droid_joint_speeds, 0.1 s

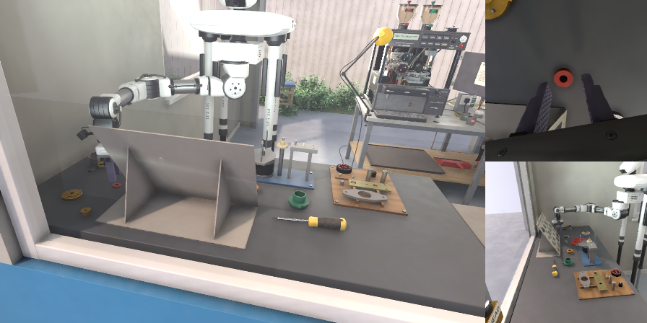R joints 65 89 -87 79 -91 92 -94, 782 -254 43, 0 1 -100, -95 -31 0, 38. Torso joints 625. Base. Camera 1536 324 517, -89 -18 -43, -22 97 4

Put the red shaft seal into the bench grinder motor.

[0.02, 0.00, 0.00, 0.05, 0.00, 0.00, 0.03, 0.66, 0.000, 0.000, 0.000, 0.00]
